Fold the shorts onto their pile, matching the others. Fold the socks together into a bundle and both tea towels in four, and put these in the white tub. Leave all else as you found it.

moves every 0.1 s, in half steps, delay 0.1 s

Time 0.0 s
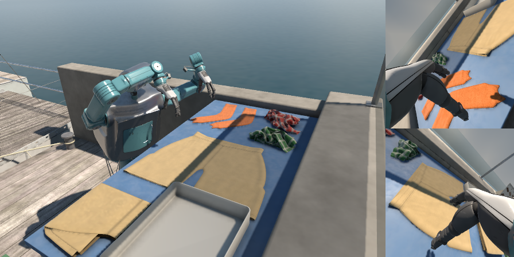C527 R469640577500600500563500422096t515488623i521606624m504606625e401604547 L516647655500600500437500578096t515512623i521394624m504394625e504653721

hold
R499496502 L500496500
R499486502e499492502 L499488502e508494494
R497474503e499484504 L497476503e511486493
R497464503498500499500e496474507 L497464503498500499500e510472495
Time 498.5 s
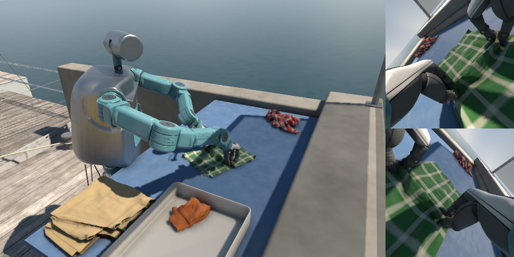C527 R540685524501600501573498569000t515533625i521548625m504549625e473613460 L517685559502600500409502459001t515469624i521451625m504453625e477629619

Rt505538481m500488493 Lt504464485i498519490m501511494
Ri497476487 Lt505462482i497522488m501512493
hold
Lm501513492
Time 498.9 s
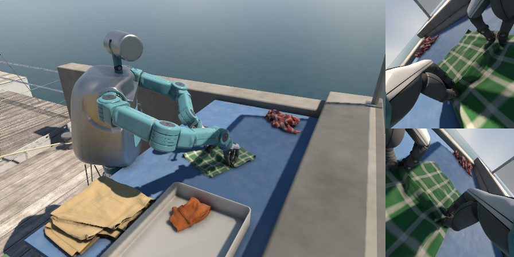C527 R540685524501600501573498568000t515533625i521548625m507549625e473613460 L516685558502600501409502459000t515465625i521451625m504452626e477629619

Lt505462482
Li497523488
hold
hold
Lt505462481
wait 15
R501504498 L501502502
R501498498 L501498502
R501490498 L502490501
R500482500501500498500 L500482500
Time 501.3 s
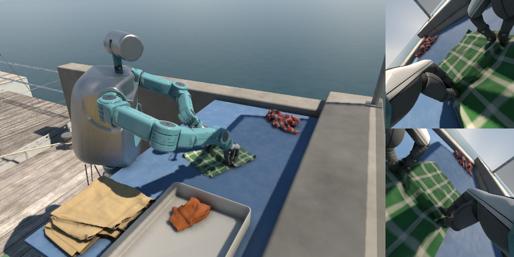C527 R540685524501600501573499569000t515533625i521548625m507549625e473613460 L517685559502600501409502459000t515465625i521451625m504452626e477629619

R500474500 L500474500501500498500
R498470499 L499470502
R500466500502500499500 L500466500501500498500
R500462500 L500462500503500497500
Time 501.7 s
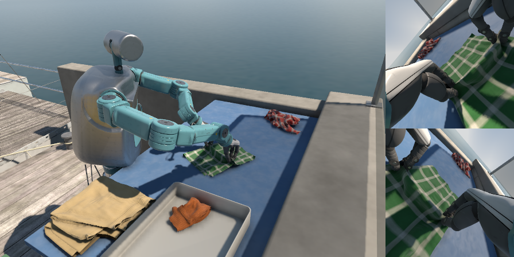C527 R540679524502600502573498568000t515533625i521548625m507549625e472611459 L517679559503600501409503459000t515465625i521451625m504452626e477627620

R500460500503500497500 L498458499504502495500
R501458498506502495500 L498460499504502495500
R502458501506502493500e491482489 L502460501502502494500
R504460501506502495500 L502460501502502494500
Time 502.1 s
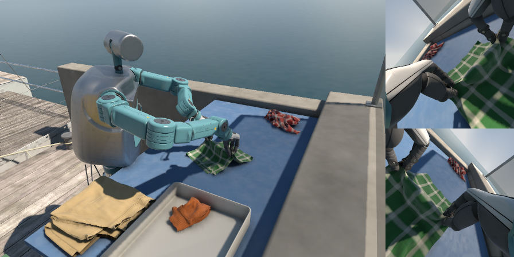C527 R540670524505600505573493568000t515533625i521548625m507549625e470609456 L517671559507600503409507460000t515465625i521451625m504452626e478623620

R504466501504500495500 L503464503504500495500
R504468501504500495500 L504468501504500495500
R502474501503500497500 L502474499502500494500
R502478501502502499500 L502478501e502482501
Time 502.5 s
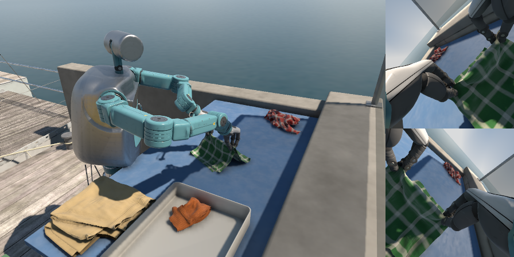C527 R541663524509599508573488567000t515534625i521548625m507549625e469606455 L518663559511599505409512461000t515465625i521451625m504452626e479619620

R502484501502502499500 L501484502501500496500e504478501
R502490501502500499500 L501490502e504480501
R501496498 L502496501
hold
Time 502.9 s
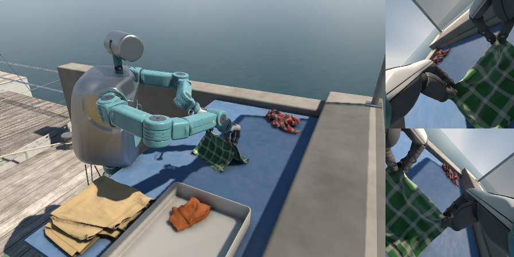C527 R542660524509599509573487567000t515534625i521548625m507549625e468605454 L518660559513599505409514461000t515465625i521451625m504452626e480615620

R500500500
hold
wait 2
R500494500501500498500 L500494500
R500486500 L500488500502502499500
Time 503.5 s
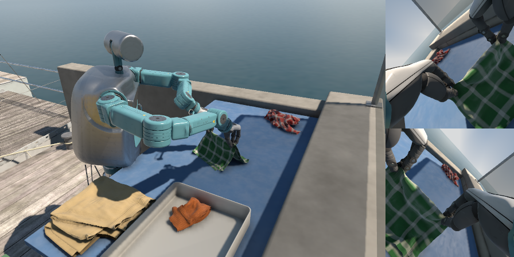C527 R542660524510599509573486567000t515534625i521548625m507549625e468605454 L518660559513599505409514461000t515465625i521451625m504452626e480615620

R500478500501500496500 L500480500503502497500e501480498
R500474500501500496500 L500474500503500497500e501470496
R502468501502500494500 L500466500503500497500e501462496
R502462501502500494500 L501460502504500495500e501464498
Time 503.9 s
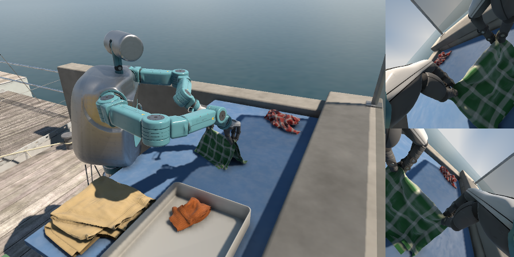C527 R542655524512599510573484566000t515534625i521548625m507549625e467604453 L518655559515599507409517462000t515465625i521451625m504452626e480611619

R501456502502500492500 L505454504506502495500e501466498
R503452503504500493500 L507452506506502495500e500468500
R505452504504500493500 L508452507506500493500e498460499
R507452504502500492500m498488493 L510454507506500493500e496452501
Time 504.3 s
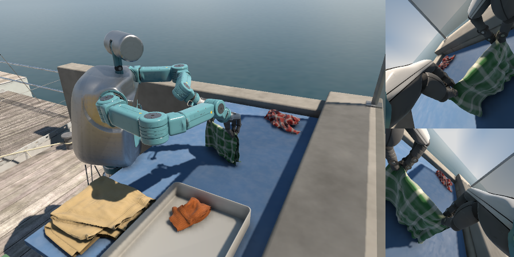C527 R543644525518598513572478566000t515534625i521549625m507549625e466601452 L520644561520597511410522464000t515465625i521451625m504452626e480601619

R505456506502502492500 L510456507506502493500e495456503
R506458508505504491500t505538482 L512458510505506491500
R510460509505508491500 L517460513505508491500
R513460512505510491500 L522460517505508491500
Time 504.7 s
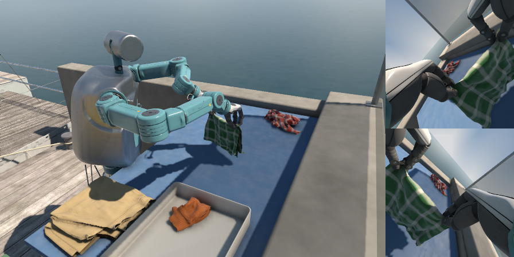C527 R544636526523596515572473564000t514534624i521548625m503549625e465599452 L522636562525596514410528467000t515465625i521451625m504452626e479595620

R516460515505510489500t505539481 L527458523505508491500
R518460518505510489500m502487493e507480511 L528460525505510491500
R517464520505508491500e511482514 L532464526505510491500
R519466520505508491500 L534468527505510491500
